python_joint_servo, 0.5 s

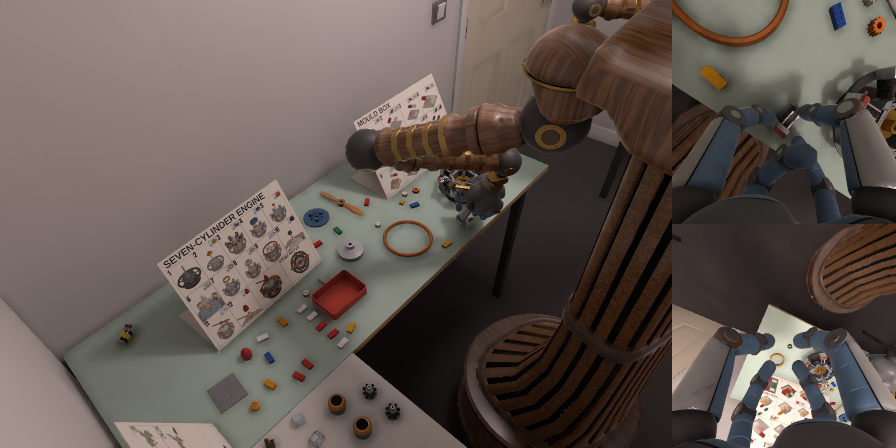R joints 76 79 -89 143 84 -100 -18, 435 -301 1116, 0 0 -100, 10 100 0, 43, tips 0 -32 179, 32 0 179, 0 31 179, -32 0 179. L joints 34 70 -134 133 29 -87 -54, 399 87 840, 31 6 -95, 93 16 32, 0, tips 0 42 179, 30 0 179, 0 26 113, -30 0 179. Torso joints 443. Base. Camera -408 981 1965, 64 -32 -70, -52 -85 -9
right.servo_j([1.321, 1.373, -1.546, 2.489, 1.465, -1.743, -0.317])
right.gripper.move(0.043)
right.move_thumb(0.000, -0.032, 0.179)
right.move_index(0.032, 0.000, 0.179)
right.move_middle(0.000, 0.031, 0.179)
right.move_ring(-0.032, 0.000, 0.179)
left.servo_j([0.587, 1.218, -2.341, 2.318, 0.501, -1.512, -0.944])
left.gripper.move(0.000)
left.move_thumb(0.000, 0.042, 0.179)
left.move_index(0.030, 0.000, 0.179)
left.move_middle(0.000, 0.026, 0.113)
left.move_ring(-0.030, 0.000, 0.179)
torso.move(0.443)
base.move(0.000, 0.000, 0.000)

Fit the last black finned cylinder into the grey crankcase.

right.move_middle(0.000, 0.032, 0.179)
left.servo_j([0.585, 1.206, -2.359, 2.293, 0.481, -1.494, -0.943])
